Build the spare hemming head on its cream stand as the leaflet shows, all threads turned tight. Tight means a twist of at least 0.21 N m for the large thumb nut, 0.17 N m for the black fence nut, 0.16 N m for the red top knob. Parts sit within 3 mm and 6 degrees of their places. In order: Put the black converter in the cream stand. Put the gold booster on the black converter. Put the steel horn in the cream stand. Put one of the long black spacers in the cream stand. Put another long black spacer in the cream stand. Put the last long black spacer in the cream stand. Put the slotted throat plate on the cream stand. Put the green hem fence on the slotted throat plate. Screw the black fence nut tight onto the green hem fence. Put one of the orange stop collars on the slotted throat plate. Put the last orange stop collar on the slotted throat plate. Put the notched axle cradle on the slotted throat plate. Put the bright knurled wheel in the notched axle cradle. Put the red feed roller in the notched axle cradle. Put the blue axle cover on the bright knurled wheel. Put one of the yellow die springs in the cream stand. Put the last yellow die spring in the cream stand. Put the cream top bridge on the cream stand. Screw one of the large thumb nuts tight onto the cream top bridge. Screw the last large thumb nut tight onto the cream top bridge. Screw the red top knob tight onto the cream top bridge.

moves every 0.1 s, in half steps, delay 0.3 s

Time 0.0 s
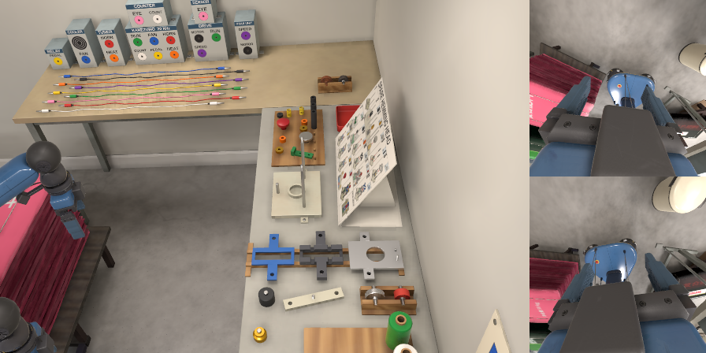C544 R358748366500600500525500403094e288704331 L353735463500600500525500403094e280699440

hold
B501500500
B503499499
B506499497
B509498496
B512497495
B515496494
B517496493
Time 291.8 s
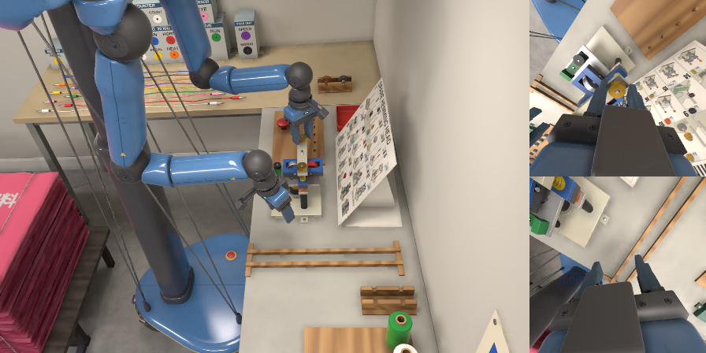C544 R488759480520597516563500422060e396698476 L506747546500600500584500554037e434700578

hold
hold
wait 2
L500500500500524498500
L500500500500566498500
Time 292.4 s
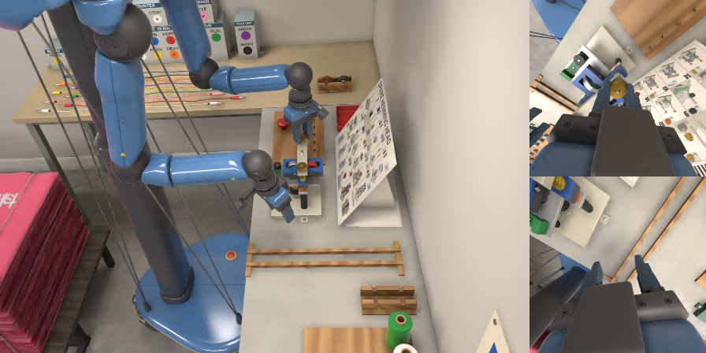C544 R488759480520597516563500422060e396698476 L506747545499600500584501554027e434700578

L500500500500594500500
L500500500500604500500
L500500500500604500500
L500500500500604500500
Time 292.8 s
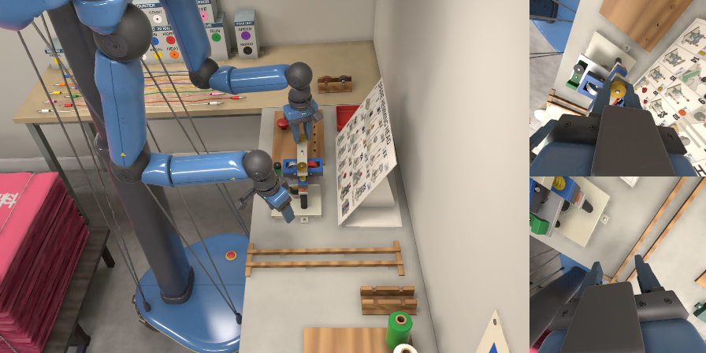C544 R488759480520597516563500422060e396698476 L506747545500600500597500524027e434700578

L500500500500604500500
L502500500500604500500
L502500500500606500500
L502500500500606500500
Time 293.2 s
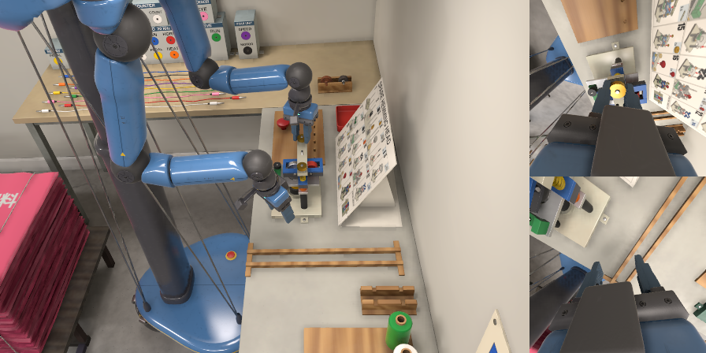C544 R488759480520597516563500422060e396698476 L506747545500600500586500448027e434700578

L502500500500604500500
L502500500500604500500
L502500500500604500500
L502500500500604500500
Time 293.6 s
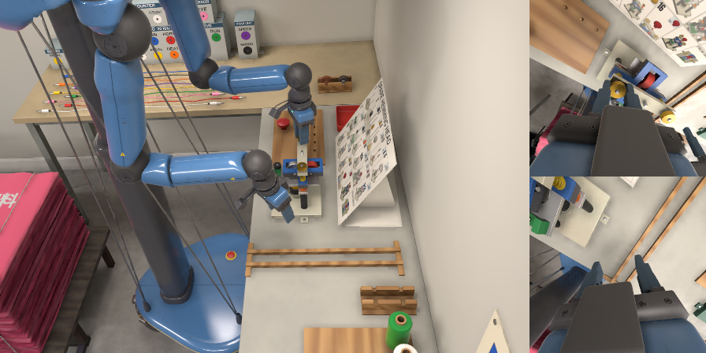C544 R487759480520597516563500422060e396698476 L506747546500600500523500403027e434700578

L502500500500606500500
L502500500500604502500
L502500498500604502500
L502500498500604500500
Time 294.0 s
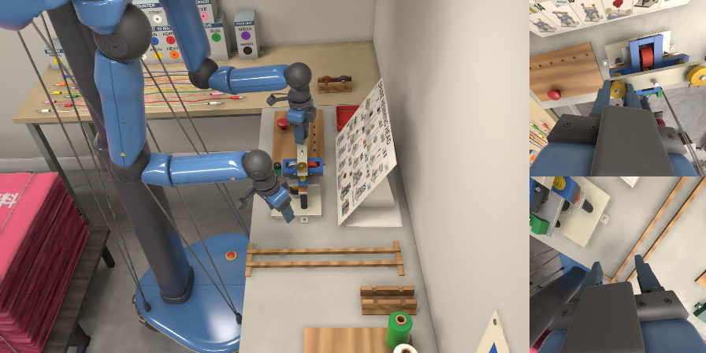C544 R488759480520597516563500422060e396698476 L506747546500600500447501415027e434700578

L502500498498594500500
L502500498498576500500
L500500498500560500500
L500500498500554500500
